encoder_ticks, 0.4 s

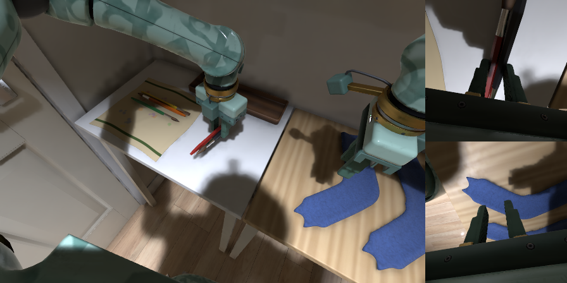R joints 104 41 -84 121 -125 118 141, 430 -149 941, 0 -1 -100, 98 -19 0, 26. L joints 120 25 -121 102 124 -75 67, 499 114 856, -1 -2 -100, -39 -92 2, 23. Torso joints 232. Base. Head 19 54. Camera 182 24 1256, 55 19 -81, 33 -95 0
3236,2514,1091,3424,626,3389,3658,26,3416,2337,668,3209,3456,1195,2813,23,232,0,0,2048,2265,2663

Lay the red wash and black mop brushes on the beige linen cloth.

3233,2514,1089,3423,624,3388,3658,26,3358,2539,727,3202,3458,1070,2250,21,234,0,0,2048,2265,2662
